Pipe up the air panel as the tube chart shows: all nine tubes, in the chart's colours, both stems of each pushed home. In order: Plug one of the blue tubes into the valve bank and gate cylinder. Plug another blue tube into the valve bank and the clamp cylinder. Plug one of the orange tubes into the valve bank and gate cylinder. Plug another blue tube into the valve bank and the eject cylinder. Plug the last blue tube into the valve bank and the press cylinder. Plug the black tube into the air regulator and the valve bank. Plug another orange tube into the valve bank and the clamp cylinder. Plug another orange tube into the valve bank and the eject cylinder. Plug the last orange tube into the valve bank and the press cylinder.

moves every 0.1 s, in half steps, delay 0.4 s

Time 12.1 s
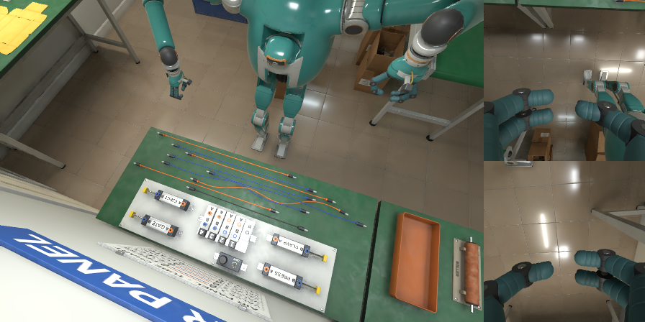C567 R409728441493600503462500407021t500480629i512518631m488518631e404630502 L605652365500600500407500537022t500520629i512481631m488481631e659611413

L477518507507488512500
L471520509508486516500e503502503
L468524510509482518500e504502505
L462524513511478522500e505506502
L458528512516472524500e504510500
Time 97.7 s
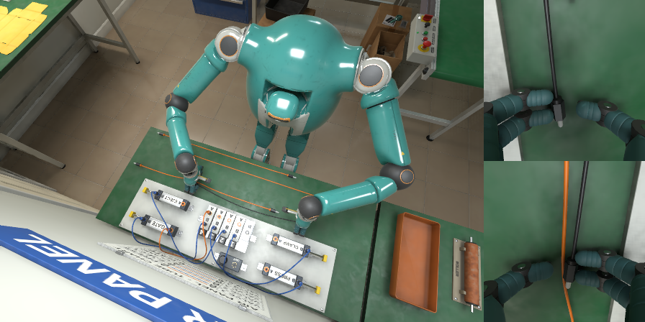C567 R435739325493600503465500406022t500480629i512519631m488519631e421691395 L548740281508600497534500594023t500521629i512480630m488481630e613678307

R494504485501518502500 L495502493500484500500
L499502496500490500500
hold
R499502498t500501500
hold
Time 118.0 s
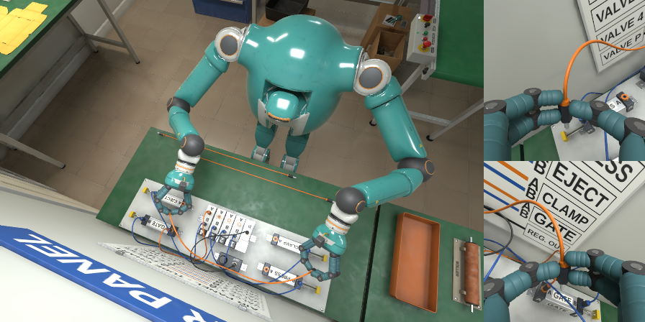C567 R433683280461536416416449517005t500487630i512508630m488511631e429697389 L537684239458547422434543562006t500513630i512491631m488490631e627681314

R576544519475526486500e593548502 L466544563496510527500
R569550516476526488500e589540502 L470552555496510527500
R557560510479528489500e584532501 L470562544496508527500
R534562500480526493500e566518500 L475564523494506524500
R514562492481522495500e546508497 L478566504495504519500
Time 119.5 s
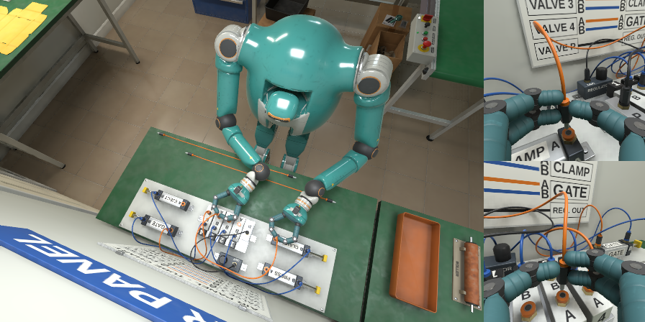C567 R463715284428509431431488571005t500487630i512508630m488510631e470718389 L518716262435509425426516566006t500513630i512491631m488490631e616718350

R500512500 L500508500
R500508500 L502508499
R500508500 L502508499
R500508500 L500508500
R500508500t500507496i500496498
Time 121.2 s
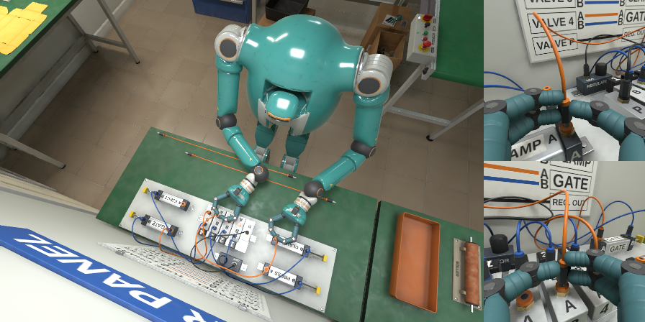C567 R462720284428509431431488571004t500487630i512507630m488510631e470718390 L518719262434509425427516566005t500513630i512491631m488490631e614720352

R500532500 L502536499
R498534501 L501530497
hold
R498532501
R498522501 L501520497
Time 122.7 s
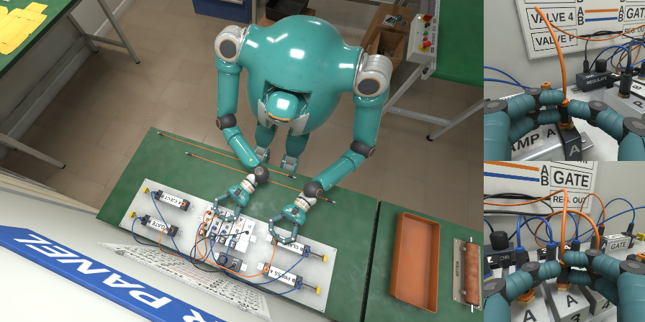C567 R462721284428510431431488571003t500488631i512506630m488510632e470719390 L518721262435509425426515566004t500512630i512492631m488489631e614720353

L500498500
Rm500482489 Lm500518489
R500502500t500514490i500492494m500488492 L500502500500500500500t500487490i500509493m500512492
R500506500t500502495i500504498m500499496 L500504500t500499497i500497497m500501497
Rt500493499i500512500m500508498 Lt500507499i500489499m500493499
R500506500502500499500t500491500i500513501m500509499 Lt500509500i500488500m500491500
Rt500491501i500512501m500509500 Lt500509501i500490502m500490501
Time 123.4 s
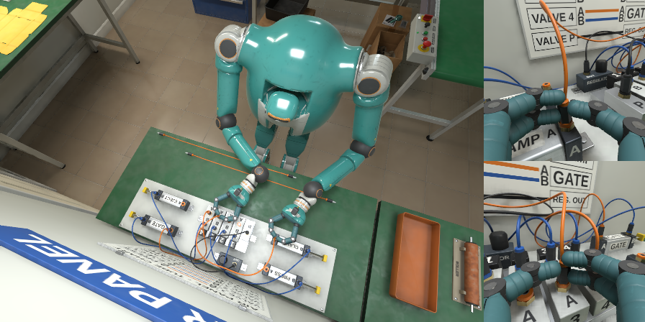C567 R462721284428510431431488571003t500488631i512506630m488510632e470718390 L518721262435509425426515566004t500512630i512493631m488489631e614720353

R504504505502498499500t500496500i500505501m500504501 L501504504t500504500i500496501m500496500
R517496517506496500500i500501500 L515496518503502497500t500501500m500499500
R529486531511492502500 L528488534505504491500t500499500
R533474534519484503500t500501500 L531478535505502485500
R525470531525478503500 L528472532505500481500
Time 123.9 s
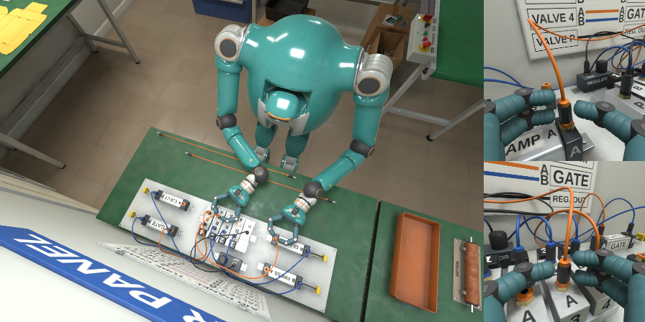C567 R462722284428510432431488571023t500479630i512519630m488519630e470718390 L518721262435509425426515566023t500521630i512481631m488481631e614720353

R515470528527476504500e464502523 L524470527505498479500e547464467
R506472528526476505500e458496519 L525472525506498478500e540462465
R495476532528476506500e456496519 L526476522508500477500e536462465
R485482538530478505500e454494520 L528480521508502476500e532460462
R476488542529480504500e450492520 L532488522511502472500e533454459
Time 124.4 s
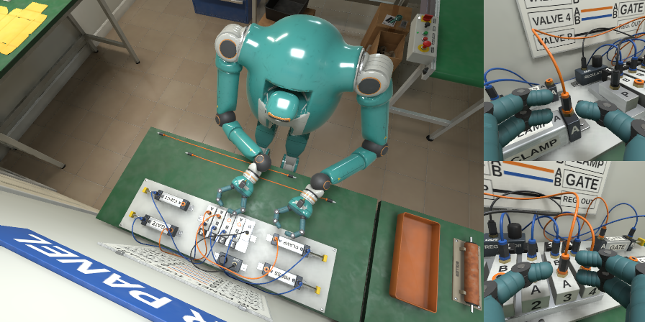C567 R470716291438520424422476558023t500480629i512519631m488519631e466720397 L525716270436520426429521567023t500520629i512480631m488481631e628713349

R468488545529482504500e448486520 L532488522512502471500e531448458
R463492549532482505500e446482521 L535492523514504469500
R463494549532482505500e447480519 L536492520514508469500
R463496549534482504500e448478516 L536494520514510469500
R463494549532482505500e448474514 L536492520512510471500
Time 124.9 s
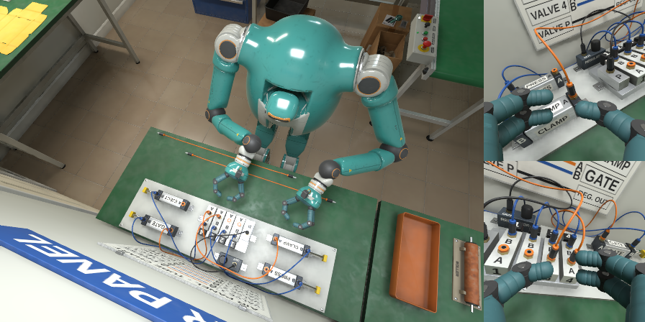C567 R467711302454539421414460531022t500480629i512519631m488519631e452718403 L533711277443540429436532570023t500520629i512480631m488481631e637701338

R463492547532482505500 L536494520514512471500
R464496544532482505500 L535496518514512471500
R463498542532480505500 L534496517513514473500
R465502542532480505500 L533502519513516473500
R466508544530478505500 L533506519513516473500
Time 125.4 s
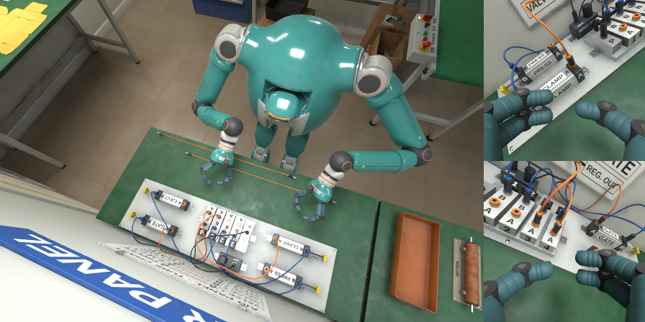C567 R457709315465561429413451501022t500480629i512519631m488519631e438712408 L544709283452563439452539578023t500520629i512480631m488481631e644685329

R467512543529478504500e457466528 L533512519514516475500
R467516543531478503500 L533518519514516475500
R467520543531478503500 L531522520514516475500
R470524544529478504500e466464533 L531524518515516477500
R470524544529478504500e454446535 L531526518515518477500
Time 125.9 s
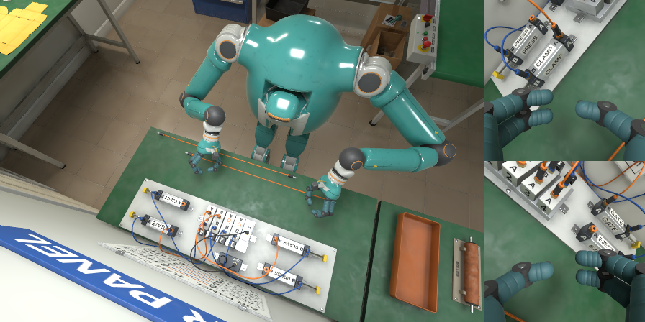C567 R448710328474578443418451470022t500480629i512519631m488519631e426703414 L553710288463581454474539588023t500520629i512480631m488481631e648672325

R467524543529476502500e459446533 L531526518515520477500
R467524543528476500500e472460532 L531528518515520477500
R467526543528476500500 L533528517515520477500
R469526542528476500500 L533526517513520478500
R469528542530476499500 L531528518514520480500
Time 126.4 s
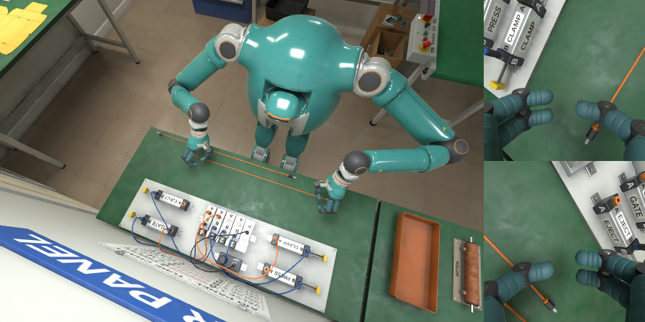C567 R440716340482591462429461441022t500480629i512519631m488519631e415692423 L562716294476592470496530595023t500520629i512480631m488481631e650666324

R470530538527476498500 L528532517516520481500
R473538534526474496500 L527540513516520481500
R477544530526474496500 L522546513514518480500
R483544524525478499500 L517544511512514480500
R487540516520484501500 L509540507509512484500
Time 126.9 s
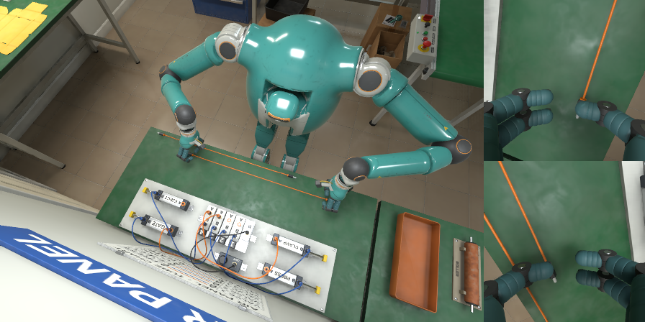C567 R431723352489598484445481419022t500480629i512519631m488519631e411684429 L571724299492599486520515597023t500520629i512480631m488481631e649664323

R494524507511490500500 L505524502
hold
hold
R501500502
R500502500 L500502500
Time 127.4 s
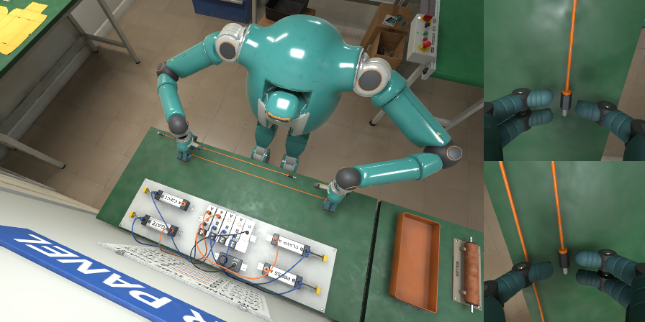C567 R426734360493600504462501407022t500480629i512519631m488519631e410683428 L576735303507600498535500594023t500520629i512480631m488481631e645669320

R499510498498498501500 L500508500
R501518497498496501500 L502514499
R502522499498496501500 L503518501
R501520497 L501518502
R500516500 L500514500
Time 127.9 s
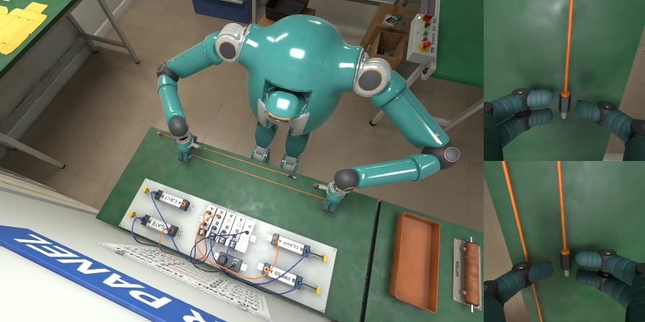C567 R426734359493600504463501407022t500480629i512519631m488519631e410683429 L577736302507600497535500594023t500520629i512480631m488481631e645670321

R500512500 L499510498
R500508500 L500506500
hold
L500500500
hold
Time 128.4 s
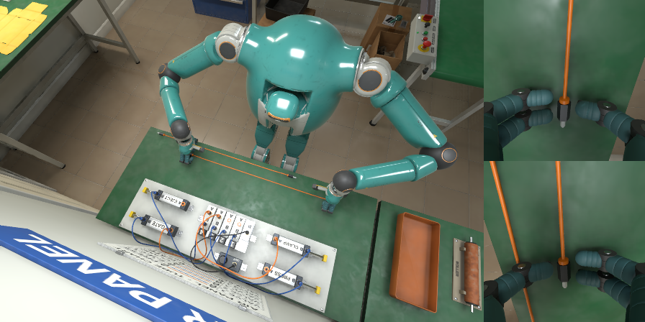C567 R427739359492600503465500406022t500480629i512519631m488519631e411685429 L577740302507600497535500594023t500520629i512480631m488481631e645672321

Rt500504500i500496500m500496500 Lt500496500i500504500m500504500
Rt500505500i500495500m500495500 Li500505500m500505500
Ri500495500m500495500 Lt500496500i500505500m500505500
Rt500503500i500495500m500495500 Lt500497500i500505500m500505500
Rt500503500i500495500m500495500 Lt500497500i500505500m500505500
Rt500503500 Lt500497500i500504500
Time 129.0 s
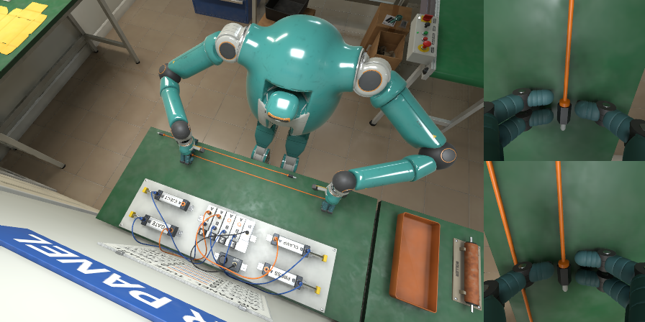C567 R427740359492600503465500406017t500483629i512517631m488517631e411685429 L577741302507600497535500594017t500517629i512483631m488483631e645672321

Rt500501498i500498499m500497498 Lt500499499i500502499m500502499
Lt500499498m500502498
R500500500t500503498i500498499m500496498 Lt500497498i500502499m500504498
R500492500 L500494500
R500484500 L500484500
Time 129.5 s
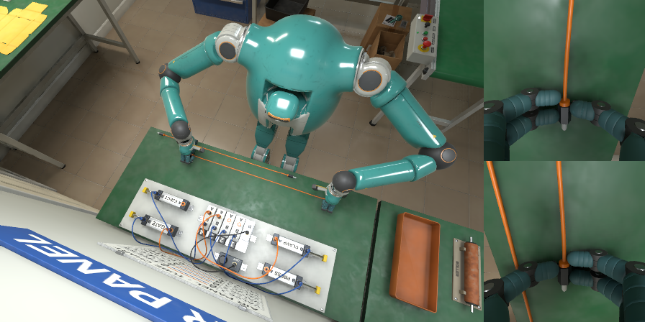C567 R427740359492600502465500406009t500486630i512511631m488513631e411685429 L577740302507600497535500594009t500514630i512489631m488488631e645672321

R502476499i500498499m500497499 L498476501i500502499
R504474499t500503499i500497499 L494474502t500497499i500503499m500503499
R504482499t500504498m500496498 L496482501m500504499
Rt500505498i500496499 Lt500495498i500503499
R500498500i500496498m500495498 Li500504498m500505498
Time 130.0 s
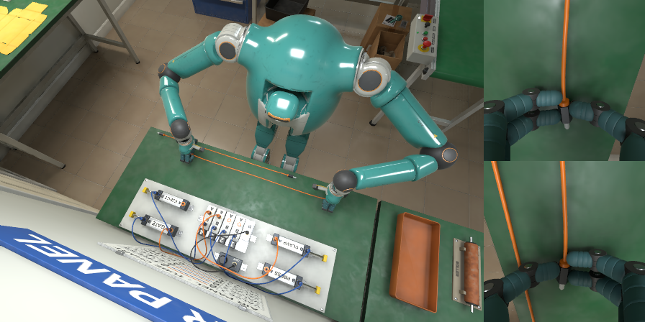C567 R427737359492600502465500406007t500486629i512510630m488511630e411684429 L577738303507600497535500594007t500514629i512490630m488489630e645670321

Lt500494497m500506497
R497496499 L497496499500498500500t500495497m500505497
R492476490494504496500t500505497 L486474492498494505500
R484450481486508492500i500496498 L474450484494492511500
R475428475482512492500 L463428478487488516500t500494497
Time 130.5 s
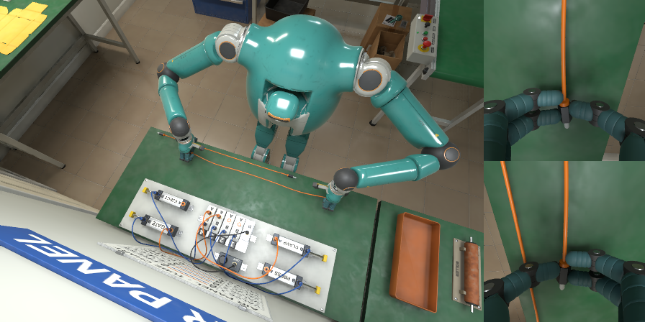C567 R427734359492600502465500406006t500487629i512509630m488511630e410683428 L576735303507600497535500594006t500513629i512491630m488489631e645670320

R471414469477518492500 L453414473482482520500
R469408465475520491500 L450410470479480523500
R466408464476520492500 L450412470480480525500
R468410463476520492500 L448412471480480525500
R468410461474522493500 L445412470480480527500
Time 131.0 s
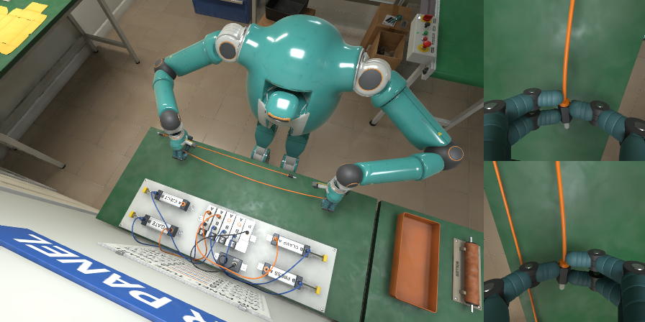C567 R423719353498599490456490411006t500487629i512509630m488511630e408678430 L568720298496599488524513596006t500513629i512491630m488489631e644665318

R466418457476522494500 L448422465481482529500e480484482
R464426452476522494500 L445428459482482531500
R460442443474524493500 L438440451484482530500
R456454436472524494500 L432452443486482529500
R451468429472524494500t500506497m500494498 L426466437486482531500i500504498m500506498
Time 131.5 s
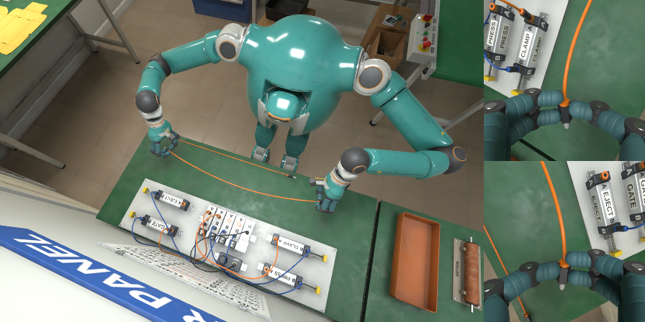C567 R414695342500594467439474425006t500487629i512509630m488511630e405672428 L553697289476591467500534594006t500513629i512491630m488489631e639661313

R450478423472526494500i500495497m500494497 L424476431486482529500t500493496i500505498m500507497
R450486421470524495500t500507496m500493497 L423482429488482529500
R449486419468524495500t500508495i500494497 L420484428488482529500t500492495i500506497m500508496
R450488421468524495500 L421486430485482527500
R455490423468522495500m500492496 L422490434484484526500
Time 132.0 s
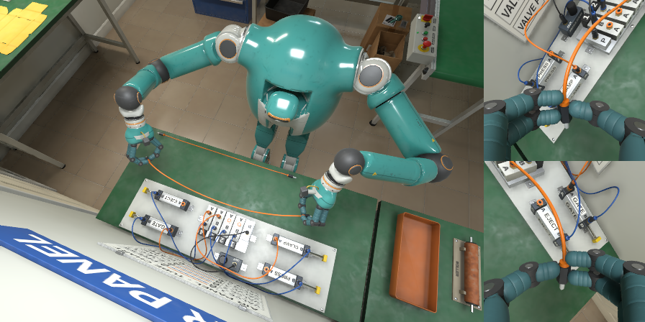C567 R402683323496583445422462450006t500487629i512509630m488510631e406673419 L534684272460577450474543587006t500513629i512491630m488489631e627665307

R463494428468520495500 L421494441485484527500e434526496
R477500436466518494500 L420500456485484527500
R512516454465514492500 L420514493486488529500
R547536477466508490500 L422534531488492530500
R575544499467502487500 L431544559491496527500
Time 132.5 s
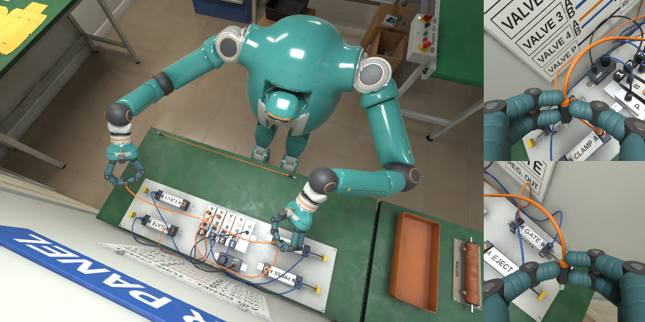C567 R389679301486564425412457479005t500487629i512509630m488510631e410680408 L512680253452559435449542575006t500513629i512491630m488490631e608673304

R587546513469496486500t500506497i500496498m500494498 L439548575493500526500e468574545
R593550519471494486500 L444552582493502526500t500494497i500504498m500506497e474576553
R592552522472492483500t500507496m500494497 L446554581493502526500e475576561
R587558520473492480500t500506497 L450558575493502526500e478574569
R579568516472494479500 L453568568494504528500e481572578
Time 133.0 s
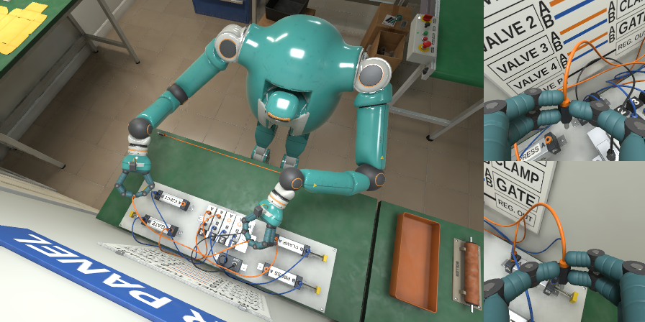C567 R402687296487540409407463497005t500487629i512509630m488510631e422699413 L492688261444539427435534568006t500513629i512491630m488490631e594690311

R560578505474496478500 L460578546495502526500e484566579
R536578492478500483500 L469576519494498524500t500493496i500505497m500507497e481552572
R517568483485502489500 L476566499494496517500m500506497e481536555
R507552480489502494500 L483552489495498510500
R501526487 L492526490t500494497i500504498
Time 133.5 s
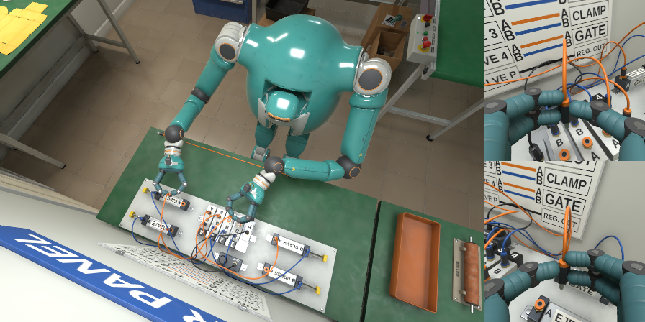C567 R424704300498517402402481499005t500487630i512509630m488510631e442716426 L478705280435520426429520568005t500513630i512491630m488490631e588710331

L499510496
hold
hold
R503504501 L500502500
R504506505 L499506503
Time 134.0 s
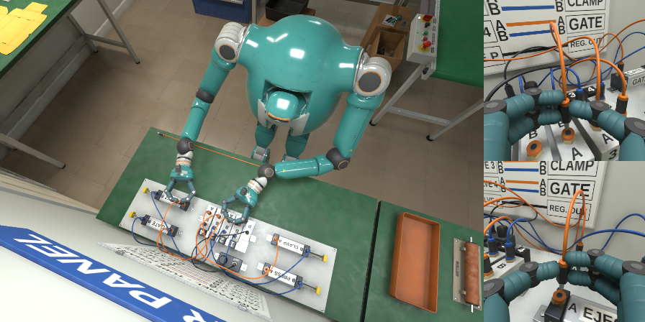C567 R426715296497509400401487502005t500487630i512509630m488510631e444717427 L474716279435511425426516566005t500513630i512491630m488490631e585715339

R501510504 L499508503
R501510502 L500508500
R500508500 L500508500
R500508500 L500508500
R500508500 L500508500
R500508500 L500508500
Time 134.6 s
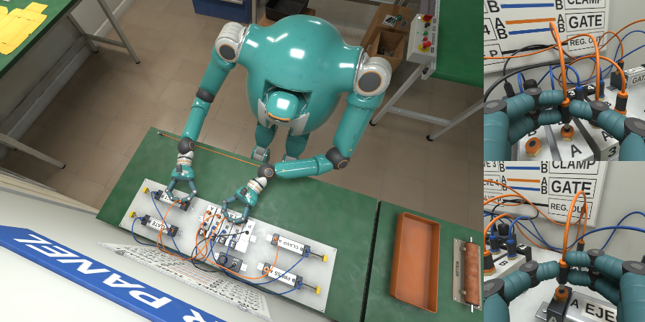C567 R426717297497509400401486502005t500487630i512509630m488510631e443717428 L474717279435511425426515566005t500513630i512492630m488490631e584716340

hold
R500506500t500507496i500495497m500493497 Lt500493496i500505497m500507497
Rt500508495 Lt500492496
Rt500509495i500494497m500492496 Lt500492495i500506496m500508496
Rt500511494i500492496m500491495 Lt500490494i500508496m500510495
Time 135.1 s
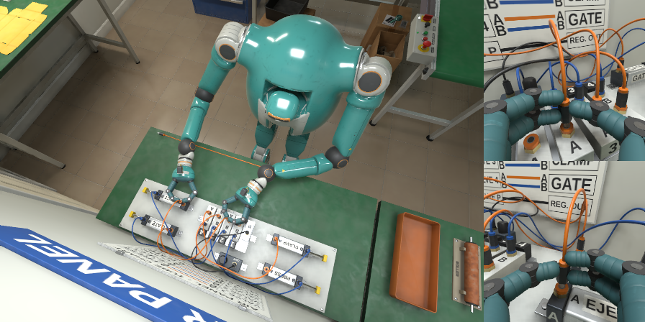C567 R426718297497508400401486502005t500487630i512509630m488510631e443717428 L474719279435511425427516566006t500513630i512491631m488490631e584716341

R500506500t500516490i500488493m500486492 L502506499t500484489i500512492m500514492
R500508500t500519487i500485491m500483490 L502508499t500482487i500515491m500517490e497506514
R500514500t500519486i500485490 L501516497t500481486e495510521
R500520500i500485490 L501522497e494510524
R500526500t500519486m500482489 L502526499i500514490e495512526
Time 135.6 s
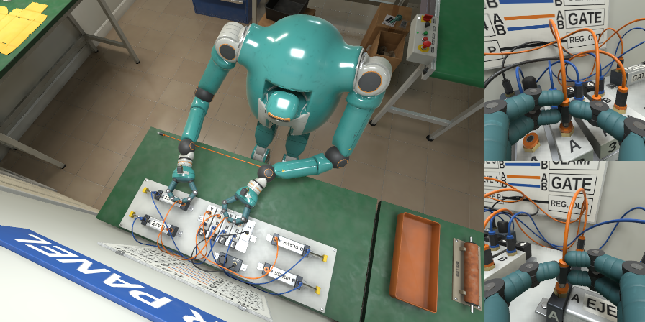C567 R426718297497509400401486502005t500487630i512509631m488510631e443717428 L474719279435511425427515566005t500513630i512492631m488490631e584716341

R500534500 L502534499e495512526
R500536500 L503536497e495512526
R498532501 L503532497e496512523
Le498510516
R498530501 L503530497503498497500
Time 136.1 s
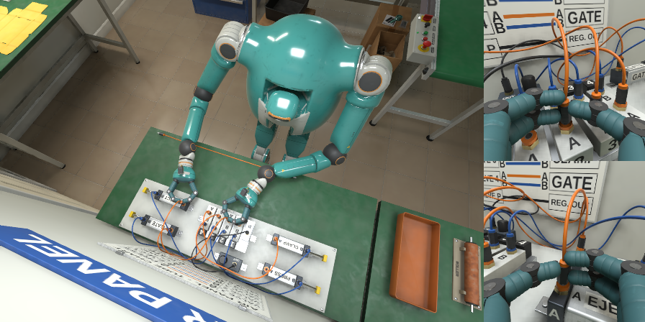C567 R426720297497507400401486502004t500488630i512508631m488511631e440715428 L474721280435510425427515566004t500512630i512492631m488489631e582719347

R500520500 L503520497
R498510501 L503510497
R498502501504500499500e522514502 L503504497
R498498501 L501498497
hold
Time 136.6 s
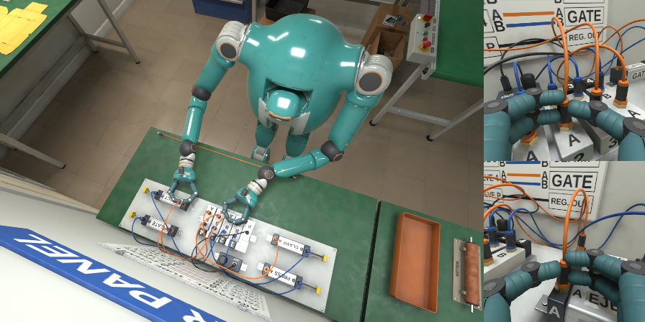C567 R426721297497507400401486502004t500488630i512508631m488511631e440715428 L474722280434509425427515566004t500512630i512492631m488489631e581719349

L502498499
hold
hold
R500502500t500517487i500487491m500484490 L500502500t500483488i500512492m500516491
R500504500t500508494i500497496m500494495 L500504500t500492493i500503496m500506495
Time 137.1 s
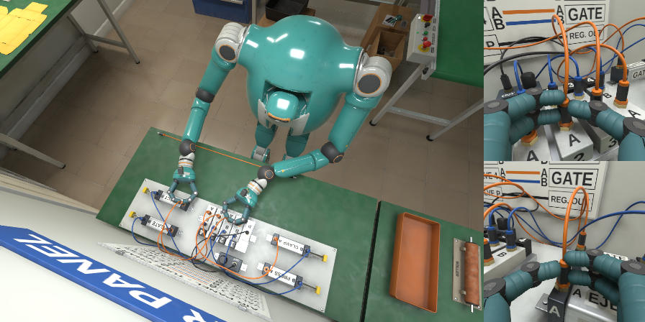C567 R426721297497509400401487502004t500488630i512508631m488510631e443717428 L474721280435511425426515566004t500512630i512492631m488489631e582720349

R502506499502500499500t500496499i500508499m500505498 Lt500504498i500492499m500496498
Rt500492500i500512500m500509500 Lt500508500i500488500m500492499
Rt500491500i500512500m500509500 Lt500509501i500488500m500490500
R500504506i500508501 L504504505502500499500t500506501i500493501m500493501
R501496525505498502500t500498500i500502500m500502500 L515498518504504494500t500502500m500497501e527498487
